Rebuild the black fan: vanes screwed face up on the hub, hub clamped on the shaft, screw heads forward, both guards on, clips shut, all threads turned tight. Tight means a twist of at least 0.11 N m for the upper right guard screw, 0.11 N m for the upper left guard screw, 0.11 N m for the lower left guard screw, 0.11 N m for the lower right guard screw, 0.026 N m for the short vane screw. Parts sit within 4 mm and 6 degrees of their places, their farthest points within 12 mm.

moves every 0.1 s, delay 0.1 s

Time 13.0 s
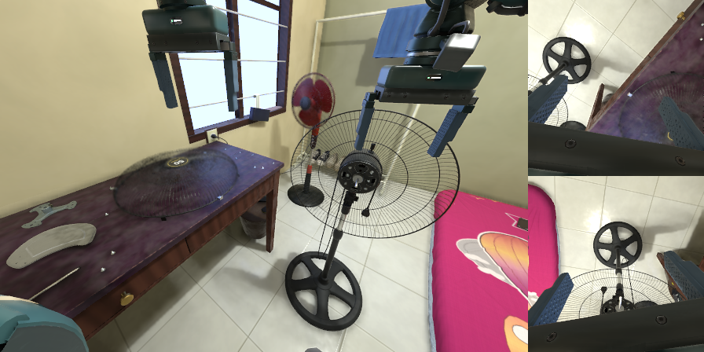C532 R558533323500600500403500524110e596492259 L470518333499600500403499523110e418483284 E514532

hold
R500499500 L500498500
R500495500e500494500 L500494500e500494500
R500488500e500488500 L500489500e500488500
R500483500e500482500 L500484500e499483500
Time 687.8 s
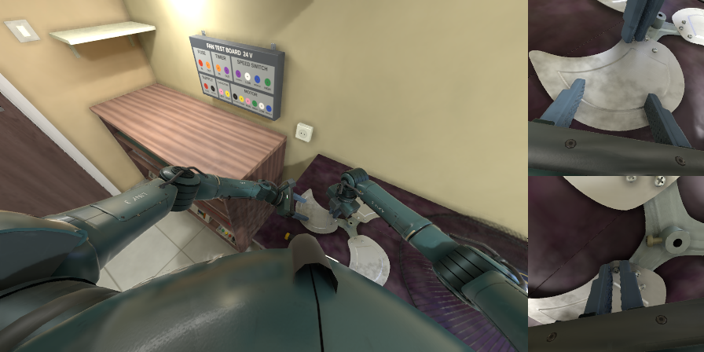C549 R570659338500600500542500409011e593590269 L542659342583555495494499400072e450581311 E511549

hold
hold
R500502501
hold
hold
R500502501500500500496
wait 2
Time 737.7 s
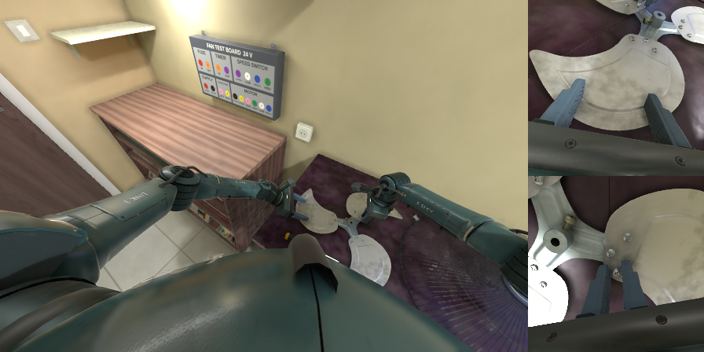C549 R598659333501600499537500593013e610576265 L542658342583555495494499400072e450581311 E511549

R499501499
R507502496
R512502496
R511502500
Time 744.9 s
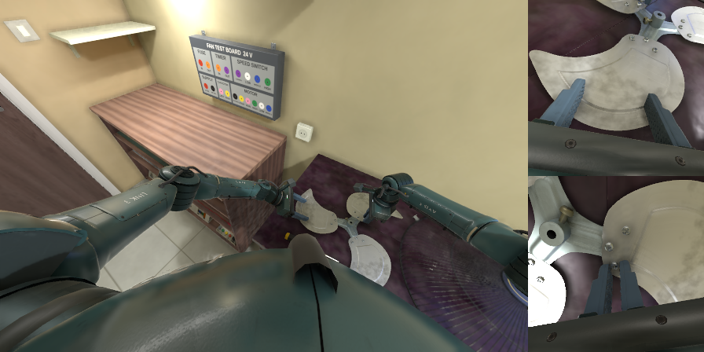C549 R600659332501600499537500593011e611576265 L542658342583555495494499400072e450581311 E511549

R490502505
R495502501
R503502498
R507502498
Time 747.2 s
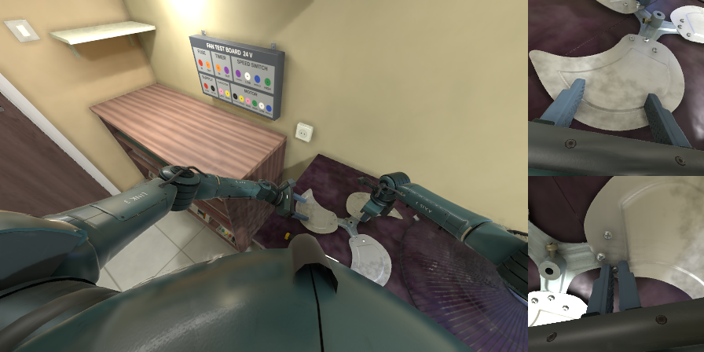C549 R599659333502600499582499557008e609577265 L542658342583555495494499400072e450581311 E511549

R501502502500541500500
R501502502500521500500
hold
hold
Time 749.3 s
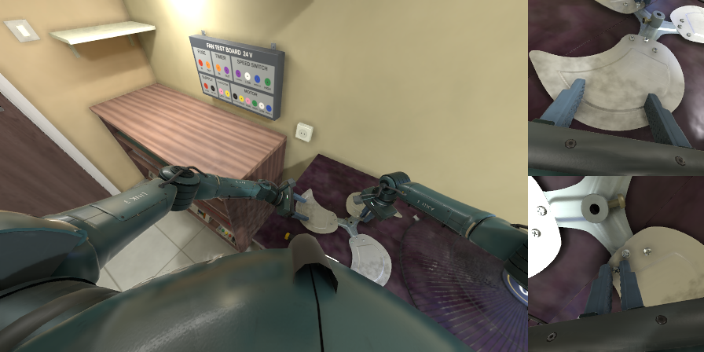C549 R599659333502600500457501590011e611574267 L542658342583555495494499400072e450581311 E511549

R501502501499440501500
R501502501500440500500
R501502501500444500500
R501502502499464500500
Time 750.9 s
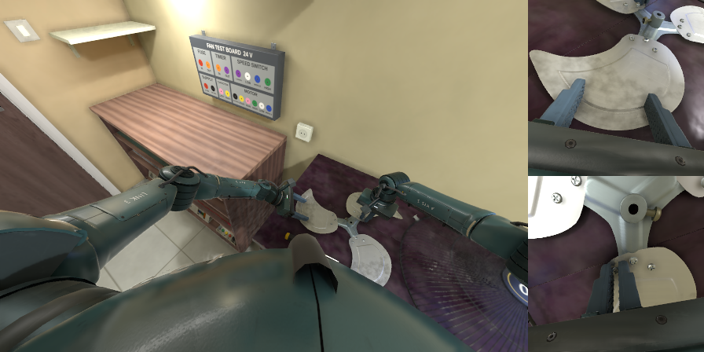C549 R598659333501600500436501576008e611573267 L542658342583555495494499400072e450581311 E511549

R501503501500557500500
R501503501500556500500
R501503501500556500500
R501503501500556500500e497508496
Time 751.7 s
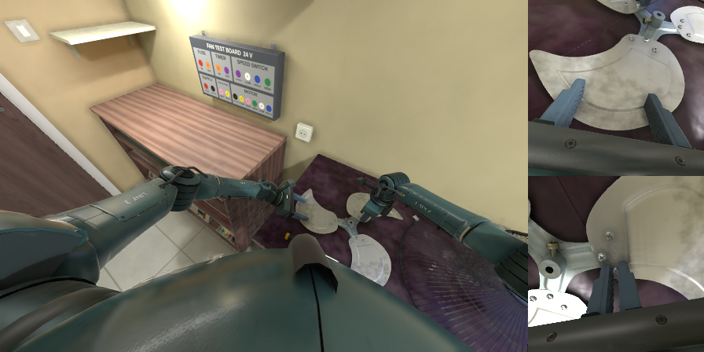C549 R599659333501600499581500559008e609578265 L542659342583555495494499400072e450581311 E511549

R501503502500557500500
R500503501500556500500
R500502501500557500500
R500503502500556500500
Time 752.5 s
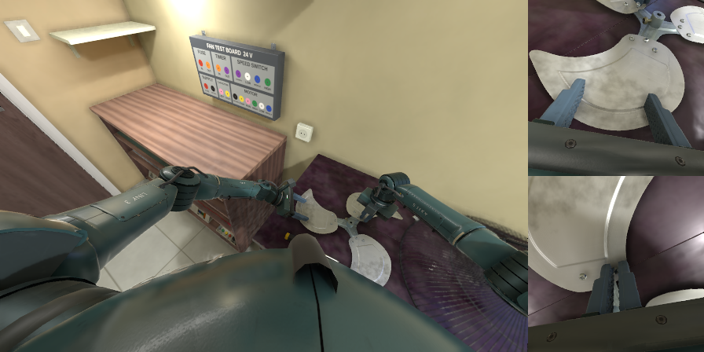C549 R599659333501600499562498422008e607582263 L542659342583555495494499400072e450581311 E511549

R500502502500534500500
R500503501500513500500
hold
R500503501500500501500
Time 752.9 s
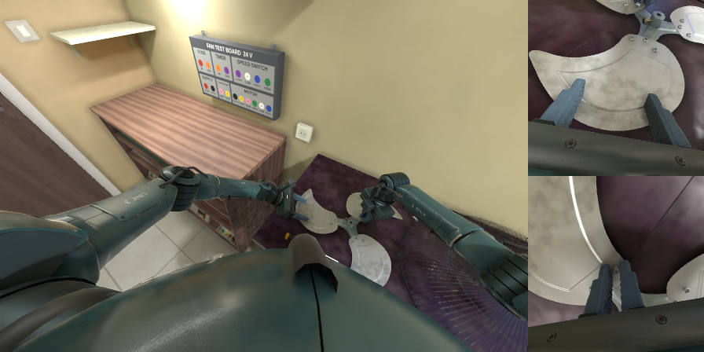C549 R599659333502600499516499401011e606583263 L542659342583555495494499400072e450581311 E511549

hold
hold
R500503501499499500496
hold
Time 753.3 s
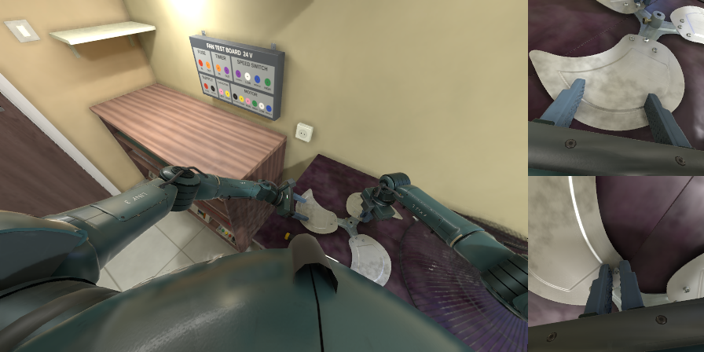C549 R599659333501600500516500401011e606584262 L542659342583555495494499400072e450581311 E511549

R500502502500500500497
hold
R500503501500503501497
R500503501500520500500
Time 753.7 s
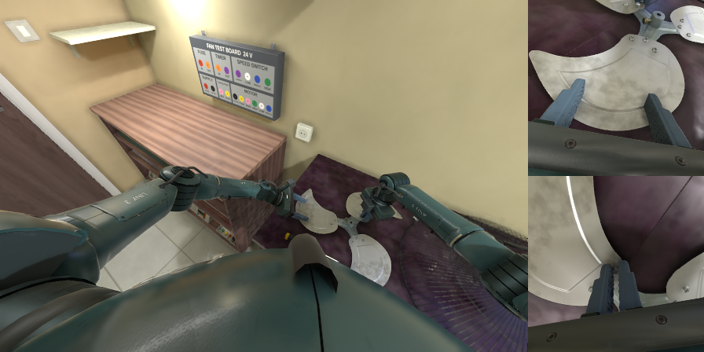C549 R599659333501600499515499401008e606583263 L542658342583555495494499400072e450581311 E511549

R500503501500540500500
R500503502500551500500
R500503502500553500500
R500502502500553500500
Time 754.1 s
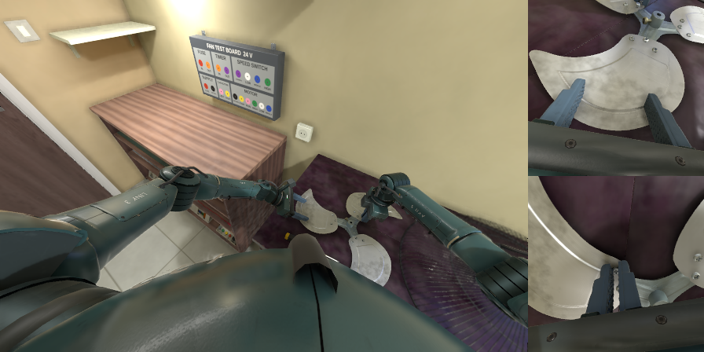C549 R599659333502600499459500409008e605585262 L542659342583555495494499400072e450581311 E511549

R500502502500550500500
R500503502500531500500
R500503502500512501500
R500502502500502501500
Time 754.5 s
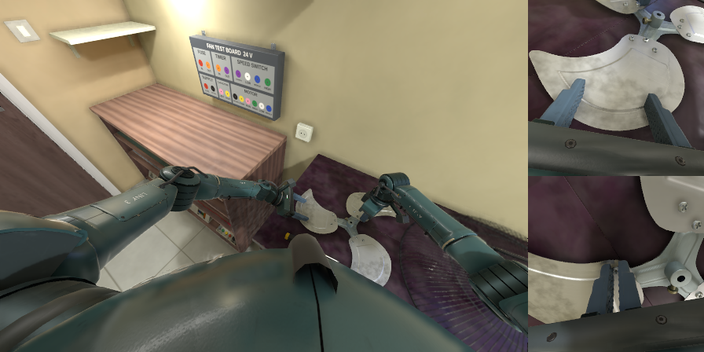C549 R599659333502600499417501444008e603587261 L542659342583555495494499400072e450581311 E511549

hold
R500503502500500500503
hold
hold
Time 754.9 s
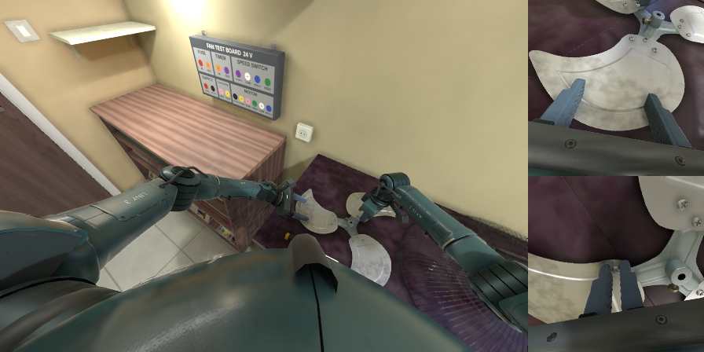C549 R598659333501600499416501445011e603587261 L542659342583555495494499400072e450581311 E511549

hold
R500502501
R500501501500496500500
R501502501500476500500
R501502501499455501500
R501502501499444501500
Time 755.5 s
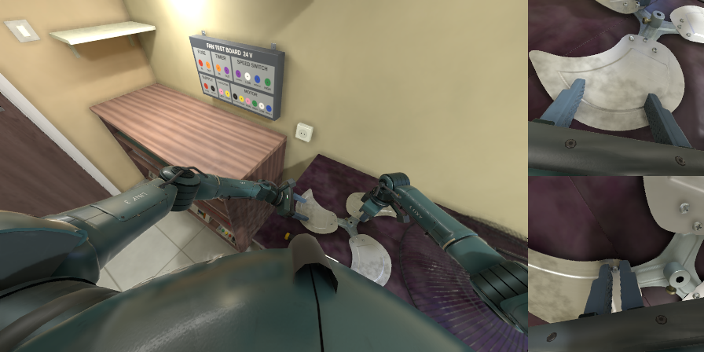C549 R598659333502600500425501434011e604587261 L542658342583555495494499400072e450581311 E511549

R502502501500441500500
R502502501500441500500
R501502501499441500500
R500502501499441500500
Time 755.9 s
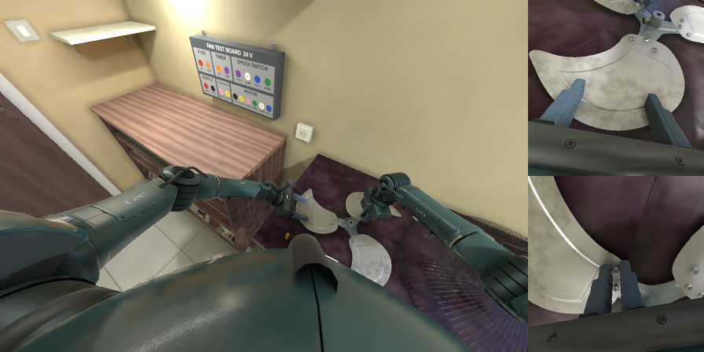C549 R599659333501600500498500400011e606584262 L542659342583555495494499400072e450581311 E511549

R501502501500441500500
R501502501500441501500
R501502502499441500500
R501502502499441500500
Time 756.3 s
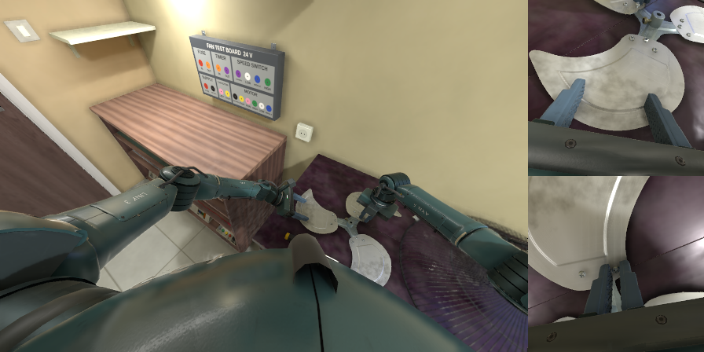C549 R598659333501600500574499433011e608581263 L542659342583555495494499400072e450581311 E511549

R500502501499441500500
R501502501500441501500
R501502501500442501500
R501502501499442500500
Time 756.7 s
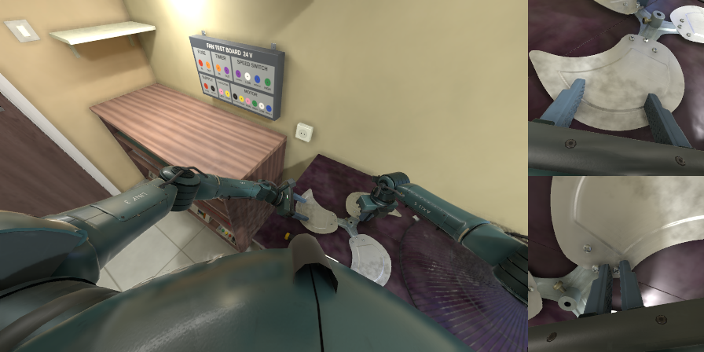C549 R598659333501600500599499513011e609578265 L542659342583555495494499400072e450581311 E511549

R500502501499441500500
R500502501499441500500
R501502501500441501500
R501502502500441501500
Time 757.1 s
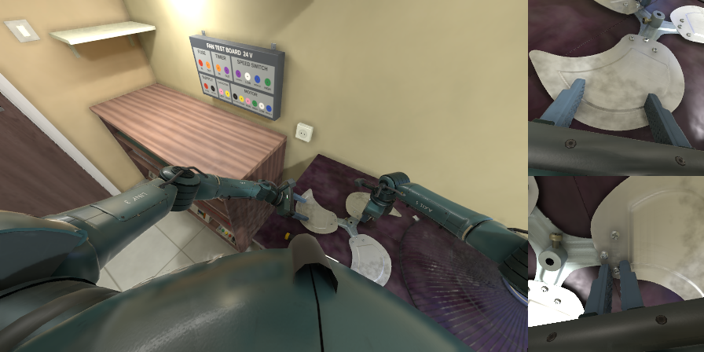C549 R598659333502600499556500583011e610576266 L542659342583555495494499400072e450581311 E511549

R501502502499441500500
R501502501499441500500
R500502501499441500500
R501502501499442500500
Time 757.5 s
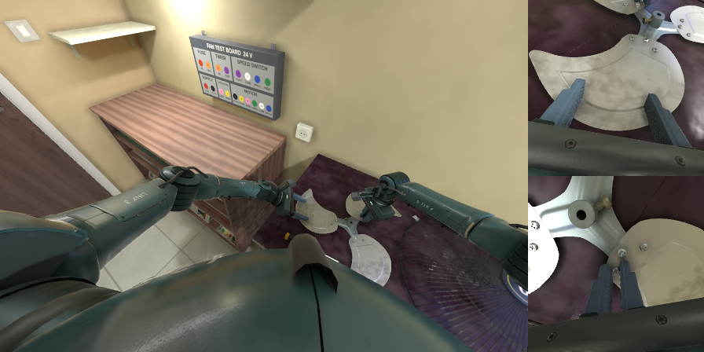C549 R598659333501600500484501599011e610574267 L542659342583555495494499400072e450581311 E511549

R501502502499441501500
R501502501499441501500
R501502501500445500500
R501502501500465500500
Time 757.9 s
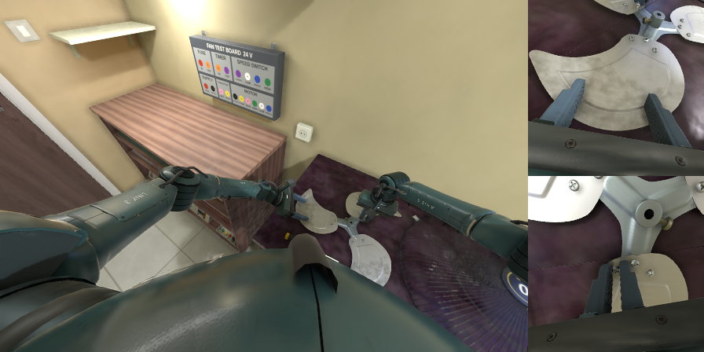C549 R598659333501600499410501544011e611572268 L542659342583555495494499400072e450581311 E511549

hold
R500502501499498500500
hold
hold
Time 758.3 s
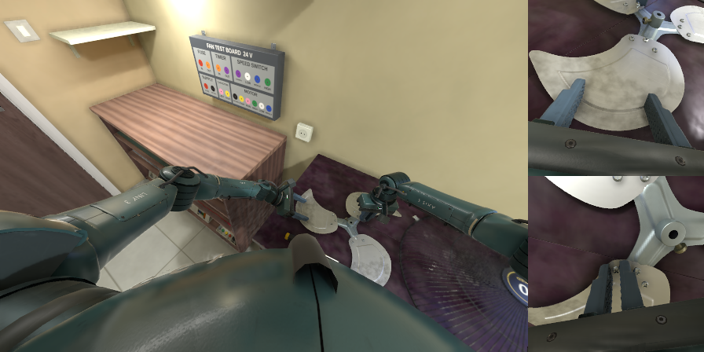C549 R598659333501600499401501514011e611572268 L542659342583555495494499400072e450581311 E511549

R500503502
R500503502500504500496
R500503501500524500500
R500503501500547500497
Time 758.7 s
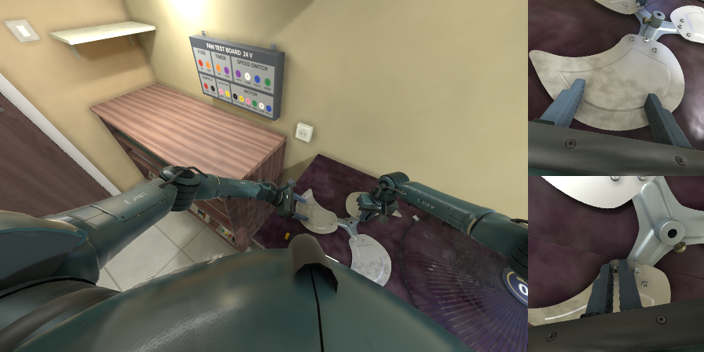C549 R598659333502600499402502520008e611572268 L542659342583555495494499400072e450581311 E511549

R500503501500558500500e499508496
R500503501500560500497
R500503501500561500500
R500503501500561500500
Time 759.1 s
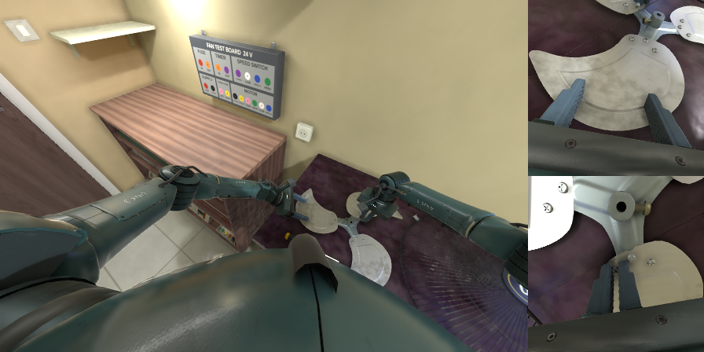C549 R598659333502600499448501585008e610574267 L542658342583555495494499400072e450580311 E511549

R500503501500561500500
R500503502500561500500
R500503502501561500500
R500503502501561500500
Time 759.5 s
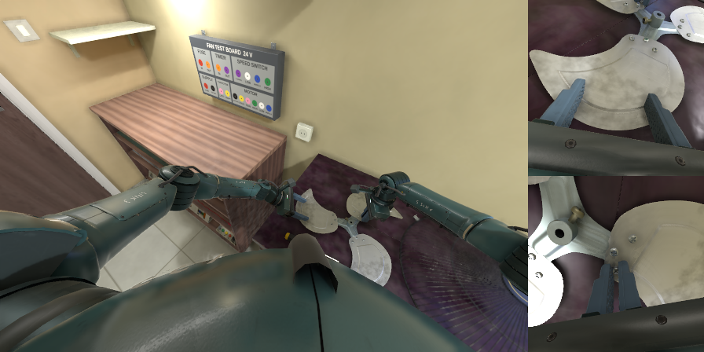C549 R599659333501600499523501597008e610576266 L542658342583555495494499400072e450580311 E511549

R500503501500561500500
R500503501500561500500
R500503502500561500500
R500503502500561500500
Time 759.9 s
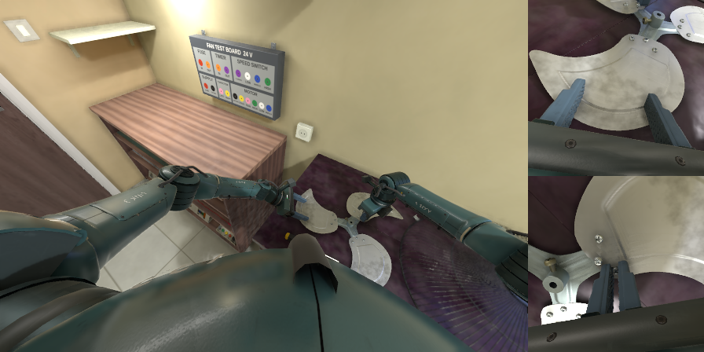C549 R599659333502600499590499544008e609578265 L542658342583555495494499400072e450580311 E511549

R500502502500561500500
R500503502501561500500
R500503502501561500500
R500502501500561500500
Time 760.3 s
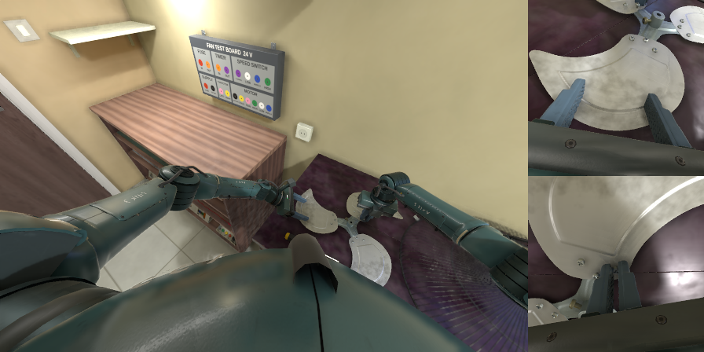C549 R598659333502600500586498449008e608580264 L542658342583555495494499400072e450580311 E511549

R500503501500561501500
R500503502500556501503
R500502502500536500500
R500503501500514500500
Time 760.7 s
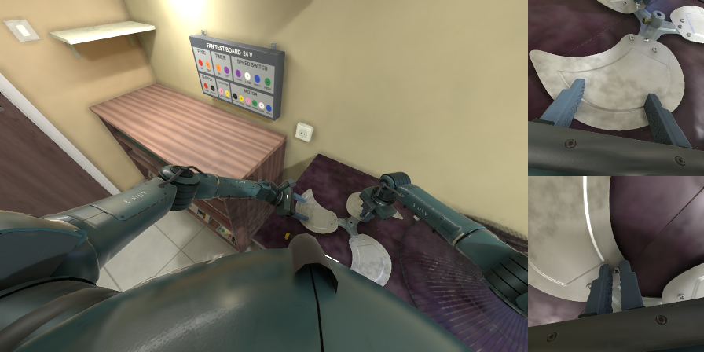C549 R599659333501600500521499402011e607582263 L542658342583555495494499400072e450580311 E511549

hold
hold
R500503501499500500496
hold
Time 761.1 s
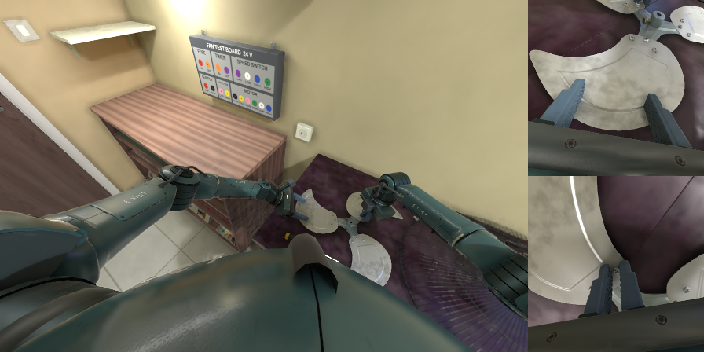C549 R599659333501600500516500401010e607583263 L542658342583555495494499400072e450580311 E511549

hold
R500503502500499501497
hold
hold
R500503501500503500500
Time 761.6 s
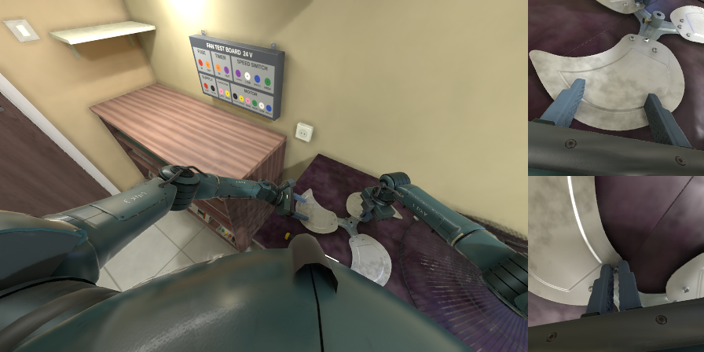C549 R599659333501600499516499401008e607583263 L542658342583555495494499400072e450580311 E511549

R500502501500521500500
R500503501500540500500
R500503502500550500500e493509497
R500502502500553500500
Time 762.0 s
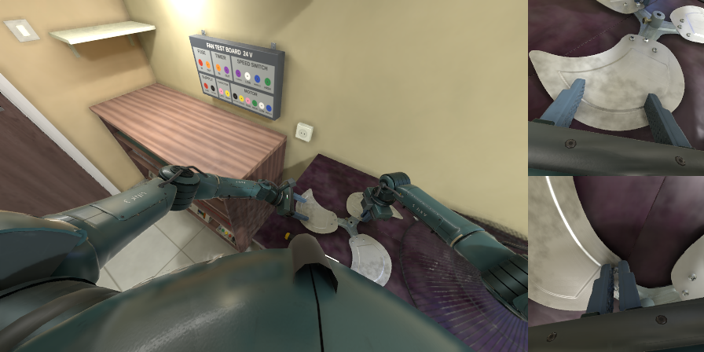C549 R599659333502600499487500401008e606584262 L542658342583555495494499400072e450580311 E511549

R500503502500553501500
R500503502501549501500
R500502502500532500500
R500502502500513500500
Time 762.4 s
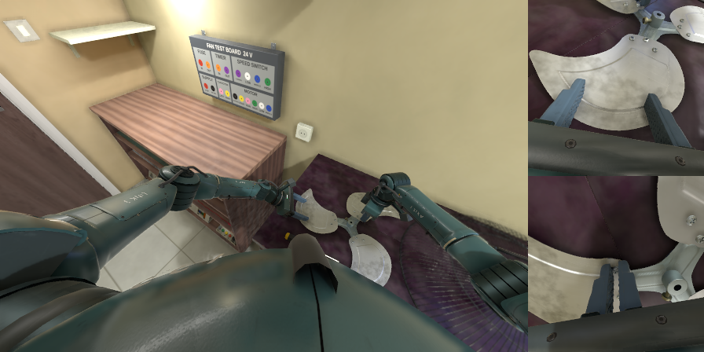C549 R599659333501600500423501436008e604587261 L542658342583555495494499400072e450581311 E511549

hold
hold
R500503502500500500503
hold
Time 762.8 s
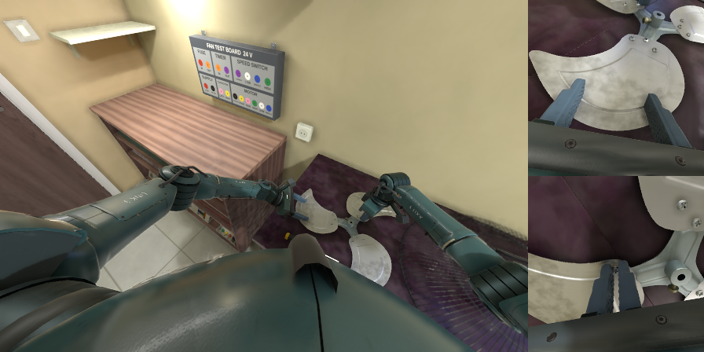C549 R598659333501600500416501445008e603588261 L542658342583555495494499400072e450581311 E511549

hold
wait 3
R500502501
R500502501500497501500
R500502501499480501500
